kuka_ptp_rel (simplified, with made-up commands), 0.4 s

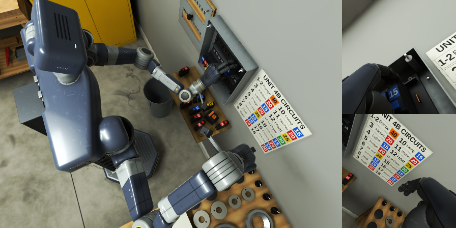R joints 89 93 -46 94 93 -97 7, 393 -439 1340, 0 0 -100, 100 0 0, 96, tips 15 -12 123, 24 105 124, 6 106 125, -10 40 66, -21 39 60. L joints -6 58 -78 60 -75 -73 113, 645 -100 1263, 100 -4 0, 0 -2 -100, 68, tips 13 -4 124, 24 -86 125, 6 -87 124, -10 -43 56, -22 -42 51. Torso joints 716. Base. Camera 141 -443 1989, 20 34 -92, 90 -44 3

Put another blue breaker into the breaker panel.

R: PTP_REL {A1 0.63, A2 -0.02, A3 0.58, A4 0.70, A5 0.42, A6 -0.31, A7 0.22}
L: PTP_REL {A1 2.10, A2 -1.62, A3 -1.87, A4 6.59, A5 0.28, A6 -2.50, A7 -4.11}
L: GRIP(53.2)
SET_base({forward 0.9, left -0.1, turn_left 0.01})
